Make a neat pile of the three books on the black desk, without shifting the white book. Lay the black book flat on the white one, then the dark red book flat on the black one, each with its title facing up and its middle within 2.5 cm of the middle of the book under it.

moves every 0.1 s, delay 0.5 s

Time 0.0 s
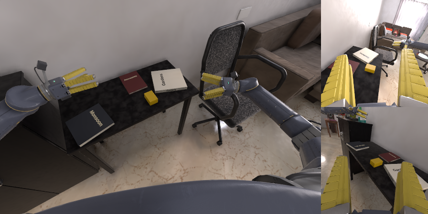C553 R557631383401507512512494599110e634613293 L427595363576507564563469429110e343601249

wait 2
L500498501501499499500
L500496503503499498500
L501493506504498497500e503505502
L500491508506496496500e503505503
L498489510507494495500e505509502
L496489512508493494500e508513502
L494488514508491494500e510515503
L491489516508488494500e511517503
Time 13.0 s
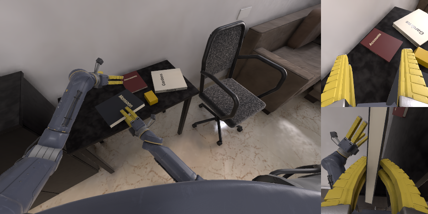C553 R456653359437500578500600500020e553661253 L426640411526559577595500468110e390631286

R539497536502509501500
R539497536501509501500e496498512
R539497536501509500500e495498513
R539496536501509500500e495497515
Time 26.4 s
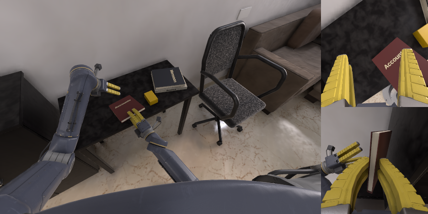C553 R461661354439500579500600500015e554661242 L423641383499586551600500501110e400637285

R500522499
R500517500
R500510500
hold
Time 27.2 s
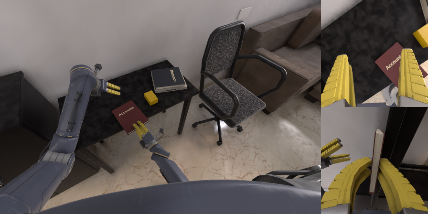C553 R463681351439500579500600500013e547661236 L423641383499586551600500501110e400637285

hold
hold
hold
R500500501
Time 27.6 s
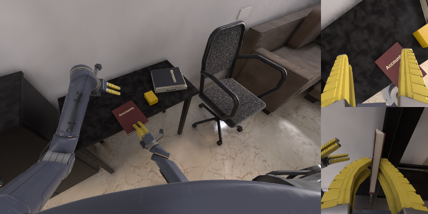C553 R463682351439500579500600500013e547661236 L423641383499586551600500501110e400637285

R498500503
R495501506
hold
R499500502
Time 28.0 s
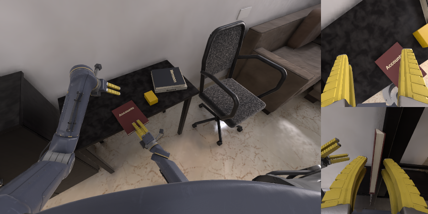C553 R463682351439500579500600500037e547661236 L423641383499586551600500501110e400637285

hold
hold
R500500500500500500462
hold
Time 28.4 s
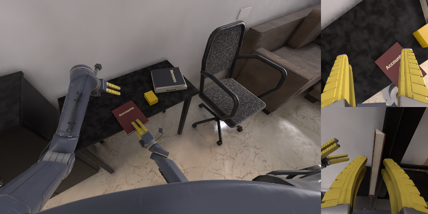C553 R462682353439500579500600500038e546661238 L423641383499586551600500501110e400637285

hold
hold
hold
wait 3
R499498500
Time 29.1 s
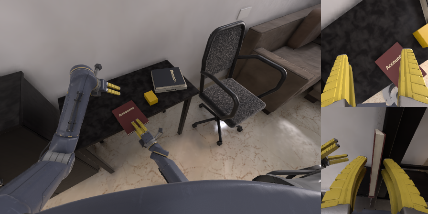C553 R462682353439500579500600500036e546661238 L423641383499586551600500501110e400637285

R499489500
R500478501
R500468501
R498460502
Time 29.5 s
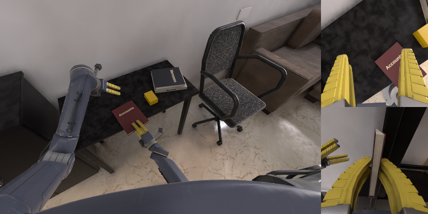C553 R462682353439500579500600500013e546661238 L423641383499586551600500501110e400637285

R495458506
R492459510
R491466512e496500517
R491473511e493499514
